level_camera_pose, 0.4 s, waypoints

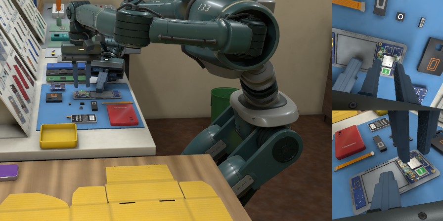R -178 469 1452, -9 43 -90, -100 -1 10, 0. L -227 446 1425, 1 100 1, -98 1 -19, 22. Base. Camera 487, 2 34 94, 100 -5 0
R455617613491543410400499510000 L443612606501600501402501481022 B500500500

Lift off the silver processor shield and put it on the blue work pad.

R455621614491547412400500510000 L443617606501600501402501482022
